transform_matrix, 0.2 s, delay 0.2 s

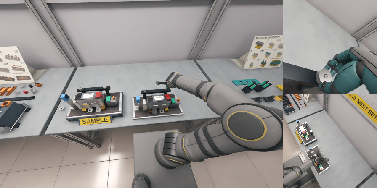R 436 -81 117, 1 1 -100, 88 -48 0, 20, tips 10 21 104, 19 55 105, 3 53 105. Base. Head -6 53. Camera 13 150 633, 60 -6 -80, -10 -100 0
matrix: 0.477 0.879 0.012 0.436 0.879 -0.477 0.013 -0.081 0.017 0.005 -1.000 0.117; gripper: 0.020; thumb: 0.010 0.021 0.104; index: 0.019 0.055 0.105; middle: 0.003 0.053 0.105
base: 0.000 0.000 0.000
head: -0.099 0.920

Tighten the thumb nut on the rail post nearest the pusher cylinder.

matrix: 0.549 0.835 0.015 0.436 0.835 -0.550 0.012 -0.080 0.018 0.005 -1.000 0.118; gripper: 0.005; thumb: 0.018 0.038 0.099; index: 0.017 0.044 0.102; middle: 0.003 0.049 0.103
